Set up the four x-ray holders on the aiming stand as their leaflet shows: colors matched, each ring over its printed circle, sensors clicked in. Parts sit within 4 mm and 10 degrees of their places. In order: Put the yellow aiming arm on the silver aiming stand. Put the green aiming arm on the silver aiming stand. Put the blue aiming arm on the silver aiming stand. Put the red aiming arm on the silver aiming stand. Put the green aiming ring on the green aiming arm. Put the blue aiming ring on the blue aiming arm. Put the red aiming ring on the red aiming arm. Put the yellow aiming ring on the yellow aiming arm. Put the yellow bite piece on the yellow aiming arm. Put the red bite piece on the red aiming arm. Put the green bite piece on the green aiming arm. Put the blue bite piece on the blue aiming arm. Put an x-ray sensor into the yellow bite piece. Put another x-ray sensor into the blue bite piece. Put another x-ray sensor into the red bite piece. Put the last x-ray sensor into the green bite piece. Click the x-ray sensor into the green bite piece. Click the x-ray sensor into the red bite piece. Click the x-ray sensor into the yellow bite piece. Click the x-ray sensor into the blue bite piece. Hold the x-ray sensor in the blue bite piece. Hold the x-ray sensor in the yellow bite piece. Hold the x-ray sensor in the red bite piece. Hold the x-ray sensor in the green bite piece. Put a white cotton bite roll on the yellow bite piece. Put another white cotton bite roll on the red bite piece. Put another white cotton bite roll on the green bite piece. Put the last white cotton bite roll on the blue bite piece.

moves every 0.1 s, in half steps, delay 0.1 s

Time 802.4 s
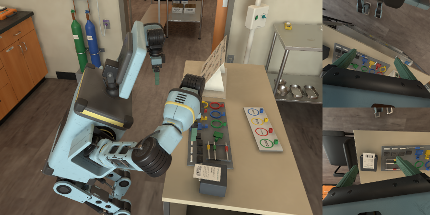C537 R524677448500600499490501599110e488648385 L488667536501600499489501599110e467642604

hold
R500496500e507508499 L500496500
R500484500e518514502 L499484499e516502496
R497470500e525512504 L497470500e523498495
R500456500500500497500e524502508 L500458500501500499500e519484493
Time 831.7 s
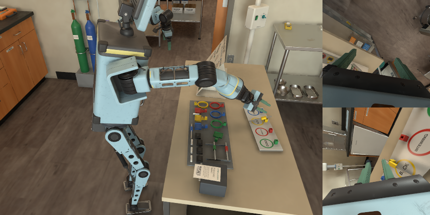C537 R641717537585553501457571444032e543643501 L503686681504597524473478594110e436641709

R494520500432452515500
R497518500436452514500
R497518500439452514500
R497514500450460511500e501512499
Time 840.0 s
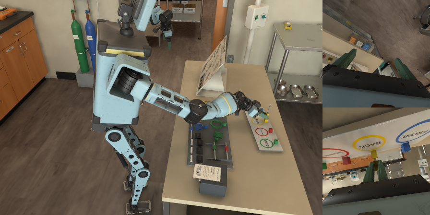C537 R643731537585553499501499600013e534689493 L503686681504597524473478594110e436641709

R500500500
hold
hold
hold
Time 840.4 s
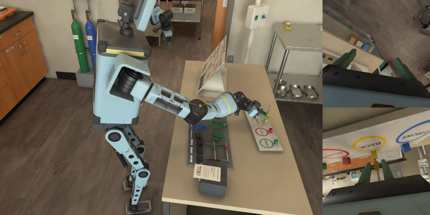C537 R643732537585553499501499600030e534690493 L503686681504597524473478594110e436641709

R486492500
R472482499
R456478492501506504500
R442478483502514511500e493496455
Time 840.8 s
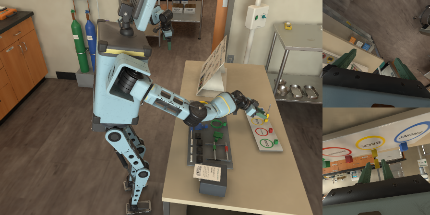C537 R639729537585553499502499600030e533690490 L503686681504597524473478594110e436641709

R423486460505530528500e496490457
R406496435507548545503e497488467
R398502423515558554500e497490473
R393506422521562557500e495494474
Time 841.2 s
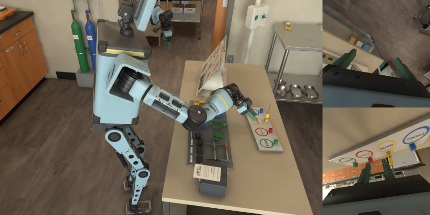C537 R621727527567572482529498596033e531689481 L503686681504597524473478594110e436641709

R393506422528564556500e488500467
R393504425534566553503e480504458
R395506429540566548500e469510447
R397506432545564542500e458506427
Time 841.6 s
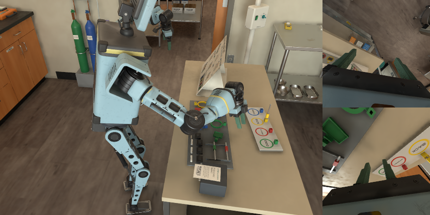C537 R598728511523595480570498572036e528689473 L503686681504597523473478594110e436641709

R400506435551564537500e442494404
R404504436554564531500e424496396
R410504439556562524500e403498394
R415504445558560517503e389476388
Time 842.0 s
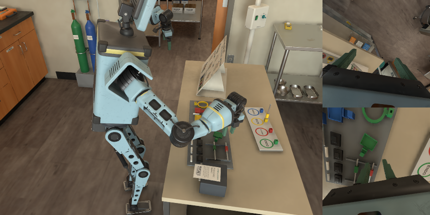C537 R578729497497599515595498531036e516689454 L503686681504597523473478594110e436641709

R429502454552552511500e390454398
R447500465542542507500e408438419
R467504476530528502500
R482504487517516500500
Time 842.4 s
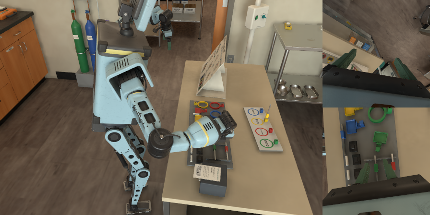C537 R564730487502588548600500496039e493681432 L503686681504597523473478594110e436642709

R492504494508508500500
R499502496503504500500
hold
R500500500
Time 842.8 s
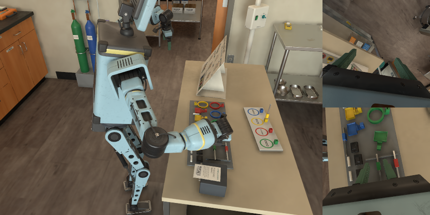C537 R562730485505585553600500490039e488676428 L503686681504597524473478594110e436642709

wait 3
R501504499500502500489
R503508497
R501518499501502499500
R501528499501502499500
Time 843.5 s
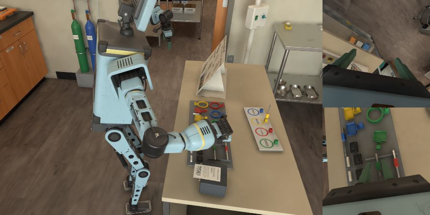C537 R563731485505585552599500489028e488676428 L503686681504597524473478594110e436642709

R500536500500502500500
R500536500
R500528500
R500516500
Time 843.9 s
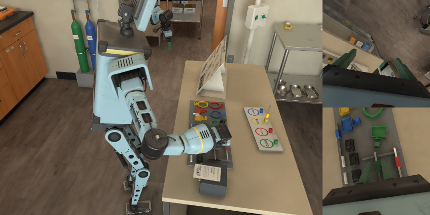C537 R563738485506585553599500488028e488679429 L503686681504597524473478594110e436642709

R500508500
hold
hold
R500498500500500500472
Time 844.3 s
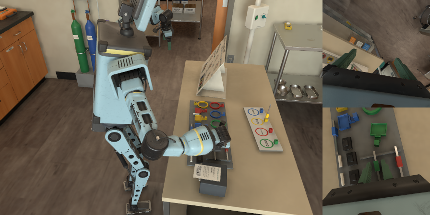C537 R563741485506585553599500488028e488681430 L503686681504597524473478594110e436642709

hold
R500500500
hold
hold
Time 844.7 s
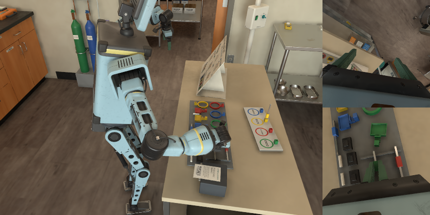C537 R563740485506585553599500488012e488681430 L503686681504597524473478594110e436642709

hold
R500486500
R501470499
R511454500493492501500
R523450501484484501500
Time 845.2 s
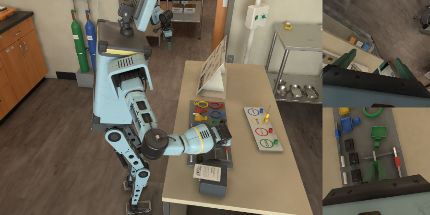C537 R563736485506585552599500489012e488679429 L503686681504597524473478594110e436642709

R540462498475474499500
R555474497466464499500
R565480499459458497500
R579482499452450490500
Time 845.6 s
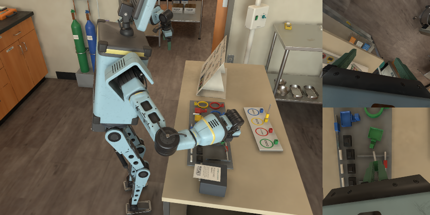C537 R572728485496594534599500511012e500683437 L503686681504597524473478594110e436642709

R595484501445440483500
R605486503444436476500
R607488503447436470500
R610490506452436463500
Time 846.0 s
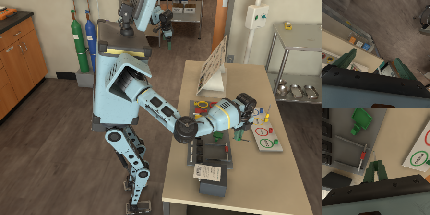C537 R592725486504600495585500553012e519682453 L503686681504597524473478594110e436641709

R612492508456436456500
R613492512460434452500
R614492516468434448500
R613494520475436444500
